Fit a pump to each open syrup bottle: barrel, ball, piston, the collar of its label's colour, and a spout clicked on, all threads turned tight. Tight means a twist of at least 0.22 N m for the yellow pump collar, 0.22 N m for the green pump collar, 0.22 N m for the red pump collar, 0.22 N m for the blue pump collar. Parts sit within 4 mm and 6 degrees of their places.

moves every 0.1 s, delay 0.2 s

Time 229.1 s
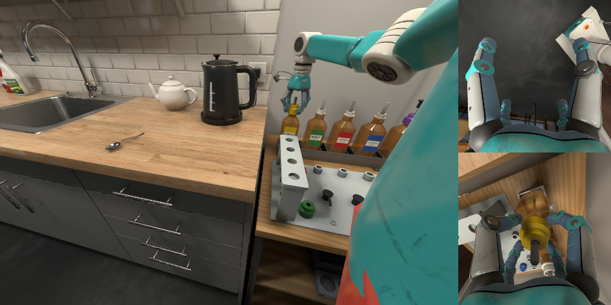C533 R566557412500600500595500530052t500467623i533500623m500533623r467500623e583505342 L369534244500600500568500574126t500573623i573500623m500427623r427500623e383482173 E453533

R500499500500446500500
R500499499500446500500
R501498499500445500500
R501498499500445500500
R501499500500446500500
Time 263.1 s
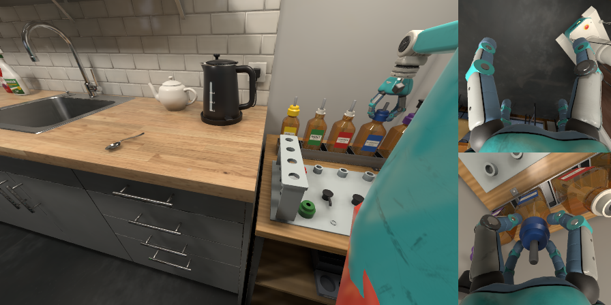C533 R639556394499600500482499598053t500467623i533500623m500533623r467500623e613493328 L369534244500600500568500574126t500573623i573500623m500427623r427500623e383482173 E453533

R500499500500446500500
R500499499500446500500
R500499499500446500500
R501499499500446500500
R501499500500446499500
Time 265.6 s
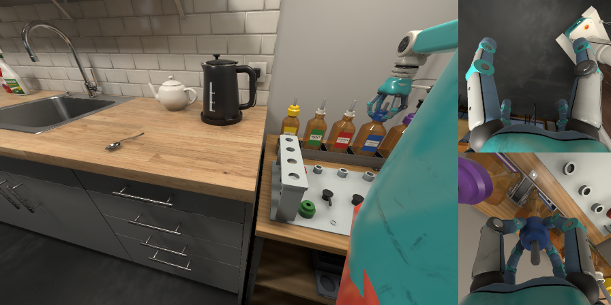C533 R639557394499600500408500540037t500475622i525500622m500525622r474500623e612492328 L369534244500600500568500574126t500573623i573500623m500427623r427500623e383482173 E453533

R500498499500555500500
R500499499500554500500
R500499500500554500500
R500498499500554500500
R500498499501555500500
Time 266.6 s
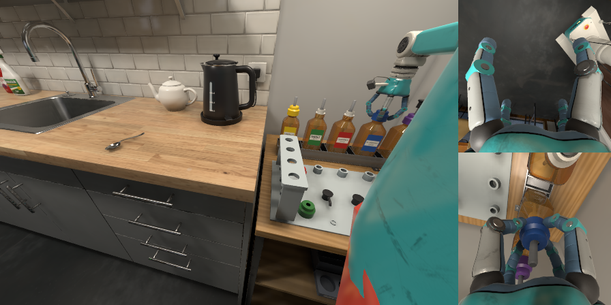C533 R639557394500600500576500565037t500475622i525500622m500526622r475500623e612494328 L369534244500600500568500574126t500573623i573500623m500427623r427500623e383482174 E453533

R501498499500554500500
R500499500500555500500
R500499500501555500500
R501498499500555500500
R501498499500554500500
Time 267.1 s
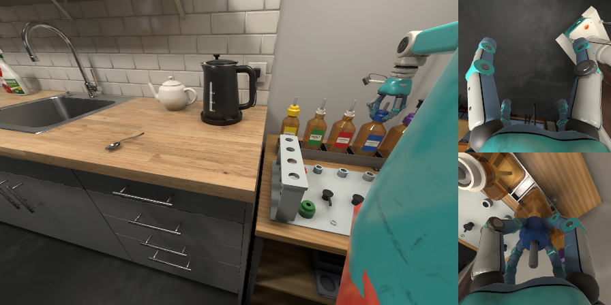C533 R639557394500600500596500471037t500475622i525500622m500526622r475500623e612493328 L369534244500600500568500574126t500573623i573500623m500427623r427500623e383482173 E453533

R500499500500554500500t500511495i484500493m500484493r517500493
R500498500500554500500t500504499i494500498m500494498r506500498
R500498499501548500500t500499500i501500500m500501500r499500500
R500498499501510500500t500498500i502500500m500502500r498500500
R500499499500469500500t500497500i503500500m500503500r497500500
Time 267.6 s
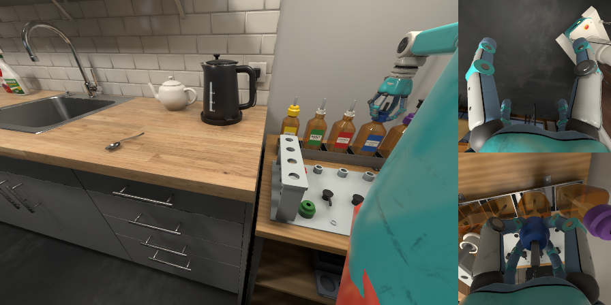C533 R639557394500600499526499403038t500474622i526500622m500526623r474500623e611494329 L369534244500600500568500574126t500573623i573500623m500427623r427500623e383482173 E453533

R500499500500450500500t500496500i504500500m500504500r496500500
R500499500500446500500t500495500i505500500m500505500r495500500
R501499499500445499500
R501499499500445499500
R500499500500446500500
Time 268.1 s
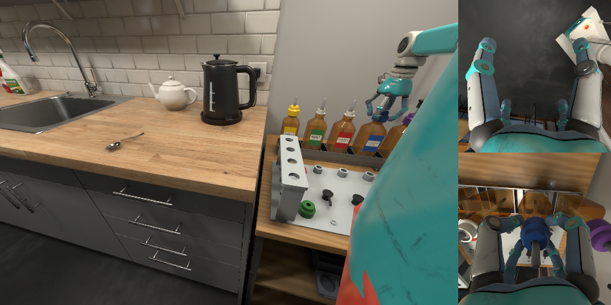C533 R639557394500600500564500423048t500469623i530500623m500531623r469500623e612494328 L369534244500600500568500574126t500573623i573500623m500427623r427500623e383482173 E453533

R500499500500446500500
R500499500500445500500
R501499499500445500500
R501498499500446500500
R500498499500446500500
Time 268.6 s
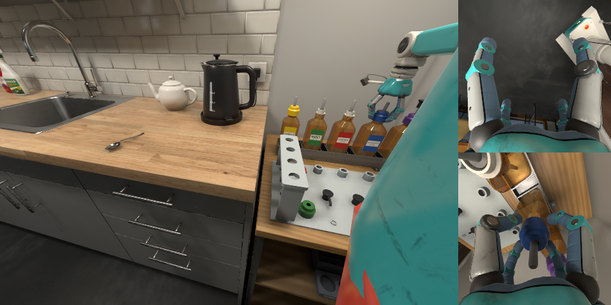C533 R639557394500600500599500514053t500467623i533500623m500533623r467500623e612494328 L369534244500600500568500574126t500573623i573500623m500427623r427500623e383482173 E453533

R500499500500446499500
R501499500500445499500
R501499499499445500500
R500499499499446500500
R500499500500446500500e500495500
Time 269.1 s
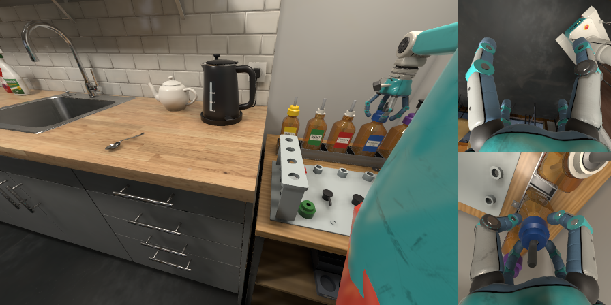C533 R639557394500600501541499591053t500467623i533500623m500533623r467500623e612494327 L369534244500600500568500574126t500573623i573500623m500427623r427500623e383482173 E453533

R501499500500445500500
R501499499500446500500
R500499499500446500500
R500499500500445500500
R500498500500445500500
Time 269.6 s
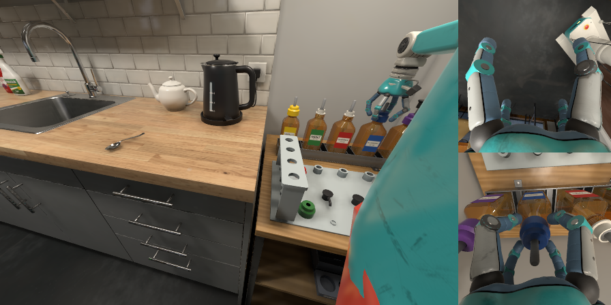C533 R639557394500600500445500583053t500467623i533500623m500533623r467500623e612492328 L369534244500600500568500574126t500573623i573500623m500427623r427500623e383482173 E453533

R500498500500446500500
R501499499500446500500
R501499499500445500500
R500499500501445500500t500503500i497500500m500496500r504500500
R500499500501446500500t500504500i496500500r505500500
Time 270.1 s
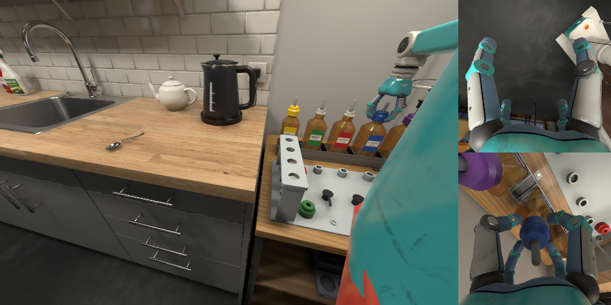C533 R639557394499600500400499498053t500467623i533500623m500533623r467500623e612492329 L369534244500600500568500574126t500573623i573500623m500427623r427500623e383482173 E453533

R500499499500450499500t500504500m500496500
R501499499500468499500t500504500i496500500m500496500r505500500
R501499500500488500500t500504500i496500500m500496500r505500500
Rt500504500i496500500m500496500
Rt500504500i496500500m500501500r499500500
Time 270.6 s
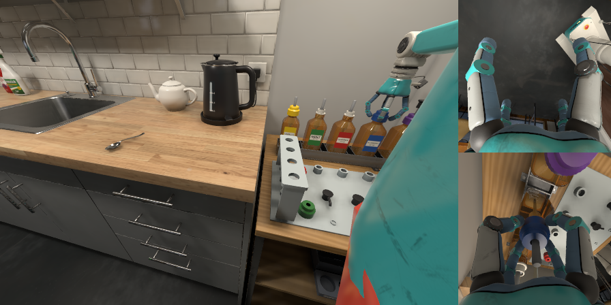C533 R639557394500600500438500422044t500471623i529500623m500529623r472500623e612492328 L369534244500600500568500574126t500573623i573500623m500427623r427500623e383482173 E453533

R500499499500504500500t500503499i495500498m500495498r506500498
R500499499500522500500t500509496i487500495m500485494r515500494
R500499500500543500500t500510496i484500494m500482494r518500493
R501499500500552500500t500512495i483500493m500481493r519500492
R500499500500554501500t500513495i481500492m500480492r521500491
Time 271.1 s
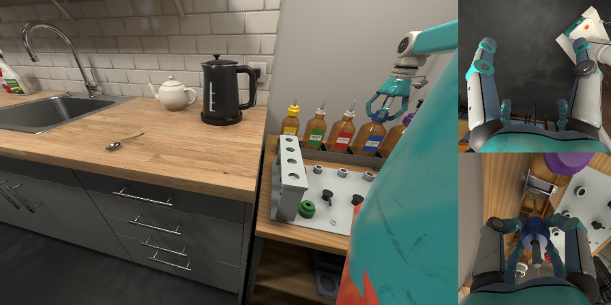C533 R639557394500600500429500430039t500474623i526500623m500527622r474500623e612492328 L369534244500600500568500574126t500573623i573500623m500427623r427500623e383482173 E453533

R500499499500555501500t500515494i479500491m500478491r523500490
R500499499500555500500r522500490
R500499499500554500500
R500499500500554500500t500512495i482500493m500482492r519500492
R500499500500555500500t500509496i486500494m500485494r516500494e500497500
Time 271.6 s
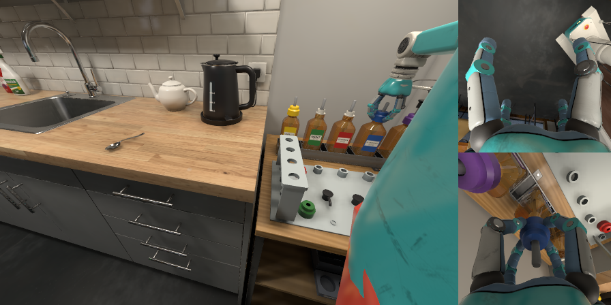C533 R639557394500600500402500521037t500475623i526500622m500526623r475500623e612493328 L369534244500600500568500574126t500573623i573500623m500427623r427500623e383482173 E453533

R500499500500555500500
R500499499500554500500t500510496i484500494m500484494
R500499500501554501500t500512495i482500493m500482493r519500492
R500499500501554501500t500514494i480500491m500480491r521500490
R500499499500555500500t500515494i479500491m500479491r522500490
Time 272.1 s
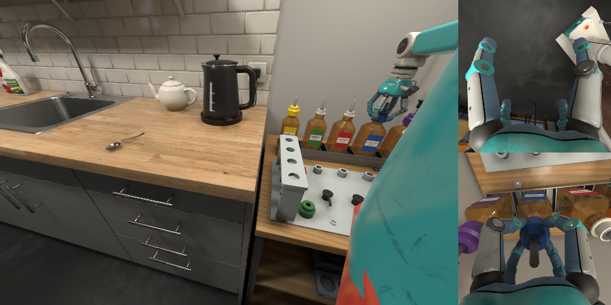C533 R639557394500600500466500594038t500475622i526500622m500526623r474500623e612493328 L369534244500600500568500574126t500573623i573500623m500427623r427500623e383482173 E453533

R500499499500555500500m500478490
R500499500500555500500t500514494
R500499500500555501500
R500499500500554501500
R500498500500554500500
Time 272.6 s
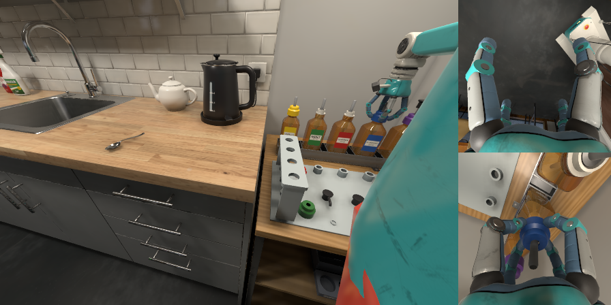C533 R639558394500600500561500579037t500475622i526500622m500526623r475500623e612493328 L369534244500600500568500574126t500573623i573500623m500427623r427500623e383482173 E453533

R500498500500555500500
R501499500501555500500
R501499500501555500500
R501498500500554500500
R500499499500554500500
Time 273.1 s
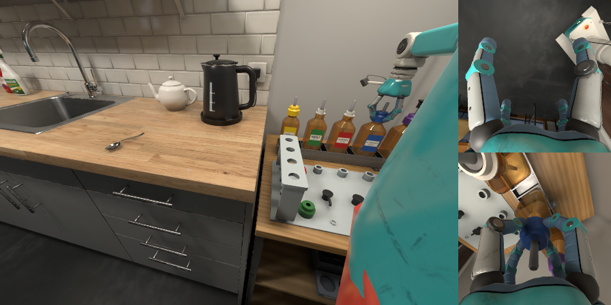C533 R639558394500600500600500490037t500475622i526500622m500526623r475500623e612494328 L369534244500600500568500574126t500573623i573500623m500427623r427500623e383482173 E453533

R500499500500554500500
R501498499500555500500t500511495i484500493m500483493r517500493
R501498499500555500500t500504499i494500498m500494498r506500498
R501499499501547500500t500499500i501500500m500501500r499500500e503499499
R500499499501510500500t500498500i502500500m500502500r498500500
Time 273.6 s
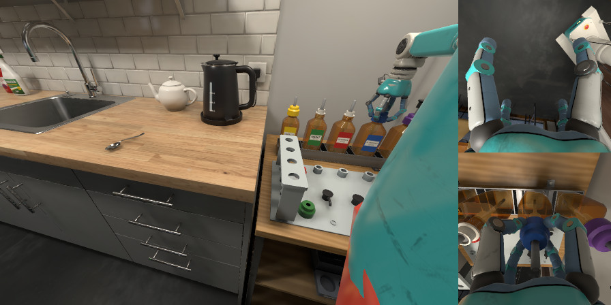C533 R639558394500600499544499410038t500475622i526500622m500526623r475500623e611495329 L369534244500600500568500574126t500573623i573500623m500427623r427500623e383482173 E453533

R500499499500469500500t500497500i503500500m500503500r497500500
R500499500500450500500t500496500i504500500m500504500r496500500
R500499500500446500500t500495500i505500500m500505500r495500500
R501499500500445500500
R501499499500446500500
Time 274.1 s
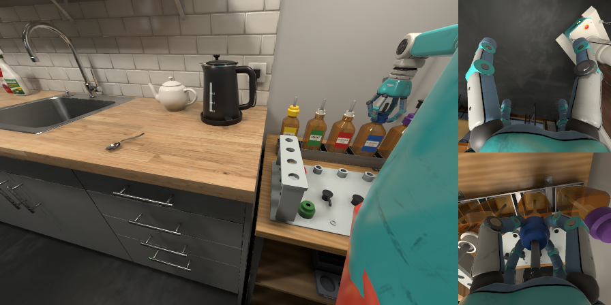C533 R639558394500600500547500412045t500471623i529500623m500529623r471500623e611495328 L369535244500600500568500574126t500573623i573500623m500427623r427500623e383482173 E453533

R500498500500446500500
R500499499500445500500r499500500
R500499499500445500500
R500499499500446499500
R501498500500446499500
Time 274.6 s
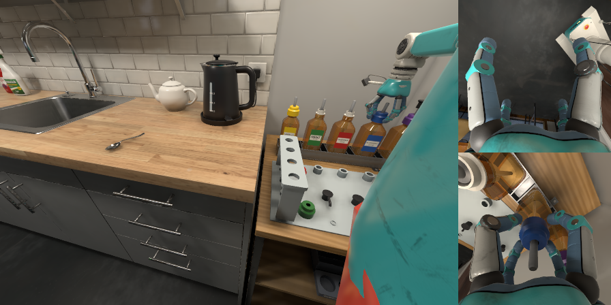C533 R639558394500600500600500494052t500467623i533500623m500533623r467500623e611494328 L369535244500600500568500574126t500573623i573500623m500427623r427500623e383482173 E453533

R501499500500445500500
R500499500500445500500
R500499499500446500500
R501498499500446500500
R501499500500446500500
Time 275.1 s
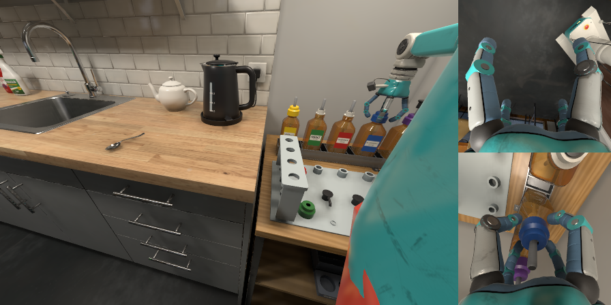C533 R639558394500600500558500581052t500467623i533500623m500533623r467500623e612494328 L369535244500600500568500574126t500573623i573500623m500427623r427500623e383482173 E453533

R500499500500446500500
R500499500500446499500
R500499499500445499500
R500499499500445500500
R501498500500446500500
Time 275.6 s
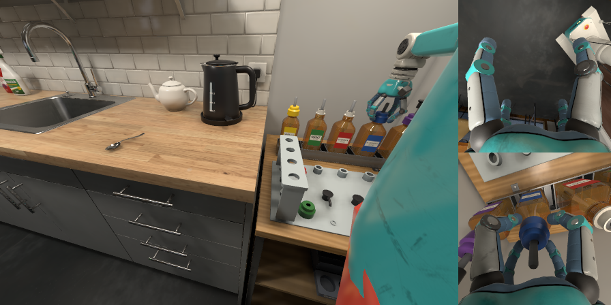C533 R639558394500600500463500593052t500467623i533500623m500533623r467500623e612494328 L369535244500600500568500574126t500573623i573500623m500427623r427500623e383482173 E453533

R501498500500446500500
R500499500500445500500
R500500499500446499500
R501499499500446499500
R501499499500446500500t500503500i497500500m500496500r504500500
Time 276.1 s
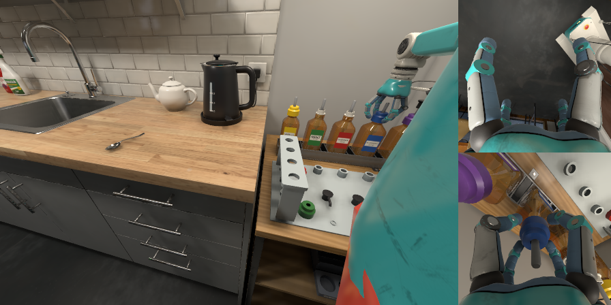C533 R639558394499600500402499517052t500467623i533500623m500533623r467500623e611493329 L369535244500600500568500574126t500573623i573500623m500427623r427500623e383482173 E453533

R500499500500445500500t500504500i496500500
R500499500500449500500m500496500r505500500
R500499500500468500500t500504500i496500500m500496500r504500500
Rt500504500i496500500m500496500r504500500
R501499499500498500500t500504500m500496500r504500500
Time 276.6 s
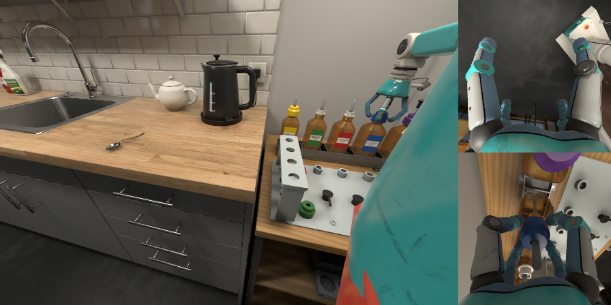C533 R639558394500600500431500427046t500471623i530500623m500530623r470500623e611493329 L369535244500600500568500574126t500573623i573500623m500427623r427500623e383482173 E453533

Rt500499500i496500500m500498500r504500500
Rt500502499i497500499m500496499r504500499
R500499499500504500500t500509497i488500496m500487495r513500495
R500499500500521500500t500515494i480500491m500479491r521500490e501496500
R500499500500540500500t500516494i478500490m500478490r523500489
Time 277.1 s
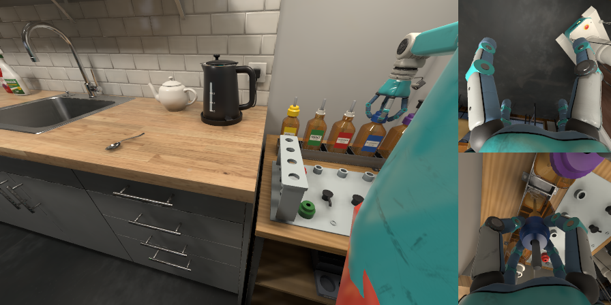C533 R639558394499600500439499420041t500472623i527500623m500527623r473500623e611493329 L369535244500600500568500574126t500573623i573500623m500427623r427500623e383482173 E453533

R501499499500549500500
R500499499500550500500
R500498499500551500500
R500498500500551500500
R500499500500551501500
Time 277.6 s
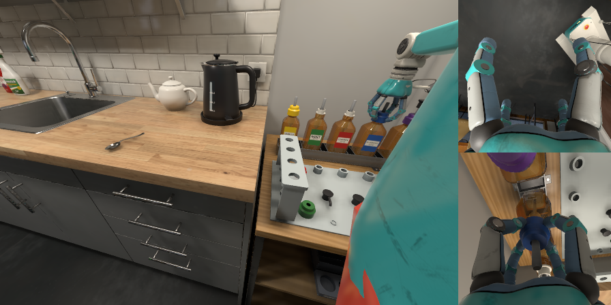C533 R639558394500600500403500476037t500475622i526500622m500525622r475500622e612492329 L369534244500600500568500574126t500573623i573500623m500427623r427500623e383482173 E453533

R500499499501550501500
R500499499500551500500
R500499499500551500500
R500499500500551500500
R500499500500551501500
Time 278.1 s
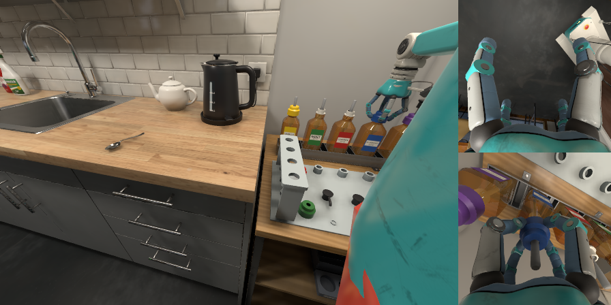C533 R639558394500600500424500564037t500475622i526500622m500525622r475500622e612493328 L369534244500600500568500574126t500573623i573500623m500427623r427500623e383482173 E453533

R500499500500551501500
R500499500501550500500
R500499500501551500500
R500499499500551500500
R500498500500551500500
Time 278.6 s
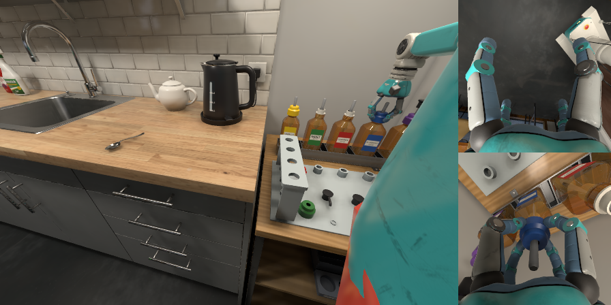C533 R639558394500600500507500600037t500475622i526500622m500525622r475500622e612493328 L369534244500600500568500574126t500573623i573500623m500427623r427500623e383482173 E453533

R500498500500548500500
R500499500501531500500
Rt500515493r521500490
R500499500500504501500
hold
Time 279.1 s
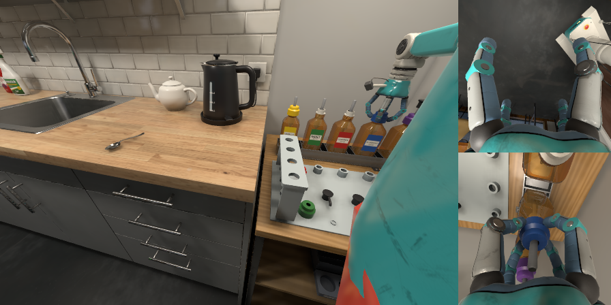C533 R639558394500600500576500565038t500475623i525500622m500526622r474500622e612494328 L369534244500600500568500574126t500573623i573500623m500427623r427500623e383482173 E453533

R500499500500503500500
hold
hold
hold
hold
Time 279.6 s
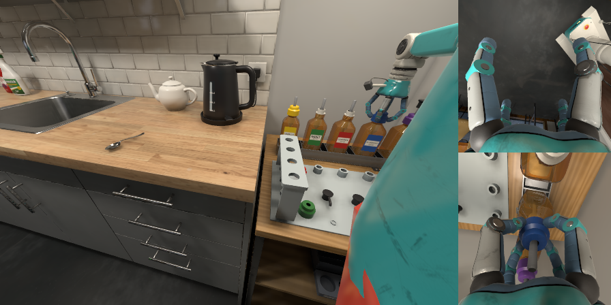C533 R639558394500600500577500564038t500474623i525500622m500526622r474500622e611494328 L369534244500600500568500574126t500573623i573500623m500427623r427500623e383482173 E453533

hold
hold
Rt500512495i485500494m500483493r517500493
Rt500504498i495500498m500494498r506500498
Rt500499500i501500500m500501500r499500500
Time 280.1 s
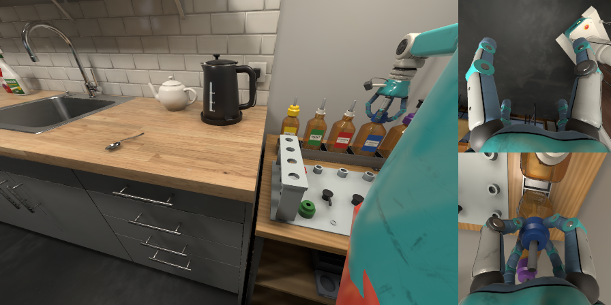C533 R639558394500600500577500564038t500475623i525500622m500526622r474500622e611494328 L369534244500600500568500574126t500573623i573500623m500427623r427500623e383482173 E453533

R501499499t500498500i502500500m500502500r499500500
Rt500497500i504500500m500503500r498500500
R501499499t500496500i504500500m500503500r497500500
Rt500495500i506500500m500505500r495500500
Rr496500500
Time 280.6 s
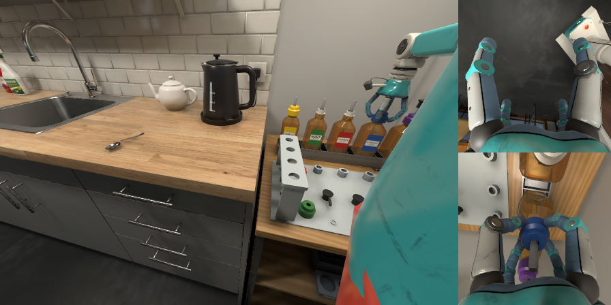C533 R639558394500600500578500563043t500472623i528500622m500529623r471500623e612494328 L369534244500600500568500574126t500573623i573500623m500427623r427500623e383482173 E453533

hold
Rt500499500i502500500
R500497500i501500500
R500488500500495500500i500500501
R500477499500490500500
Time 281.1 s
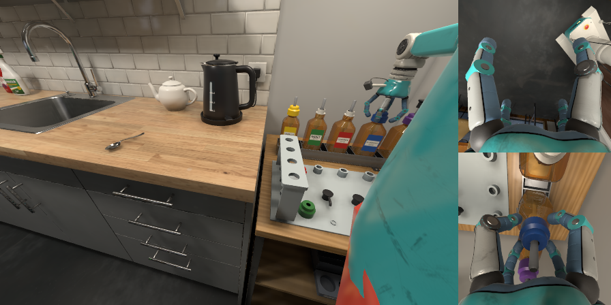C533 R639558394500600500578500562053t500467623i534500622m500533623r467500623e612494328 L369534244500600500568500574126t500573623i573500623m500427623r427500623e383482173 E453533

R500467499500485500500
R499463498500484500500t500499500i501500500m500501500r499500500e511478494
R495463495500487500500
R488469489500490501500t500497500i502500500m500502500r498500500
R478482480500489502500
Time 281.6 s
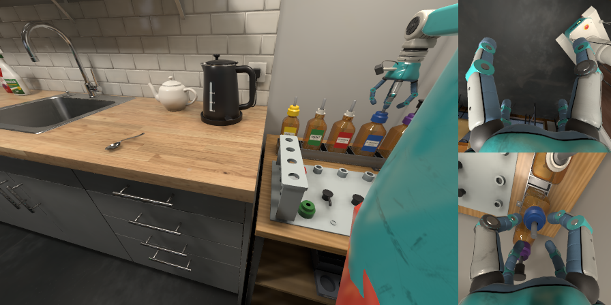C533 R639544394500600500563499578054t500466623i534500623m500534623r466500623e616487326 L369534244500600500568500574126t500573623i573500623m500427623r427500623e383482173 E453533

R469495472500486503500t500497500i502500500m500503500r497500500
R465503467501483503500i502500500
R463507466501481503500i502500500
R464513467501481504500
R464518469501481504500
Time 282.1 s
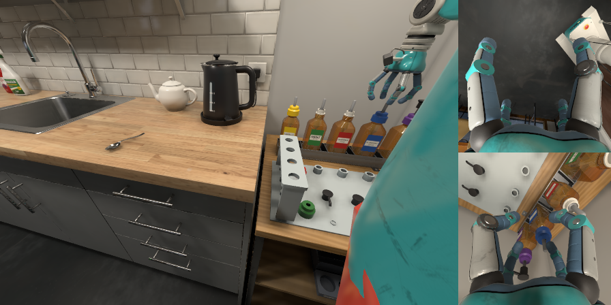C533 R624538381497600502541500591060t500463623i536500623m500537623r463500623e628484311 L369535244500600500568500574126t500573623i573500623m500427623r427500623e383482174 E453533

R466523470502481503500i501500500
R467526470502481503500e506512480
R467527470502481503500
R467528470502481503500
R468528470502481503500
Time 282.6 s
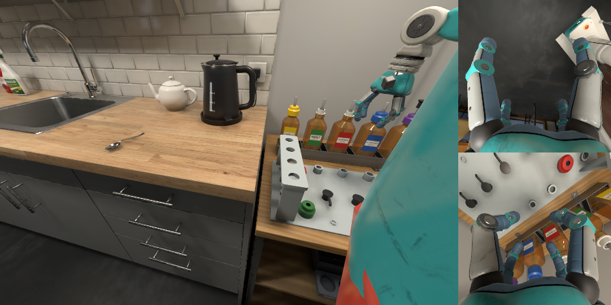C533 R606550365491600503507498600061t500463623i537500623m500537623r463500623e634491297 L369534244500600500568500574126t500573623i573500623m500427623r427500623e383482174 E453533

R468528470503481503500
R468528471503481503500
R468528471503482503500
R468527471504482502500
R468527471504481502500
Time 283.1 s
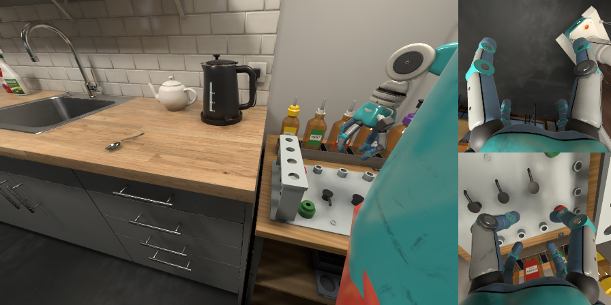C533 R588565350486599504472492596061t500463623i538500623m500537623r463500623e634499289 L369534244500600500568500574126t500573623i573500623m500427623r427500623e383482174 E453533

R468528471504481503500
R468528471504482503500
R467529472504482502500
R468529476504484502500
R474524484503489501500
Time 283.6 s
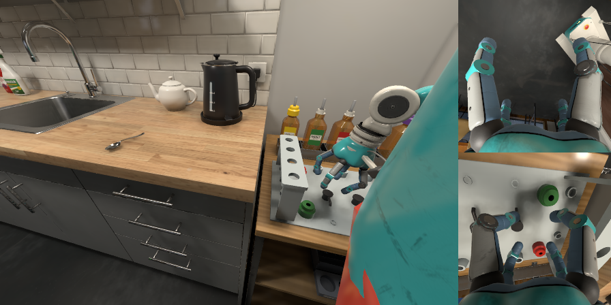C533 R570581334480598506441483579061t500463623i538500623m500537623r463500623e632508285 L369534244500600500568500574126t500573623i573500623m500427623r427500623e383482173 E453533

R483517493501494500500
R492508498
R498502499
hold
hold
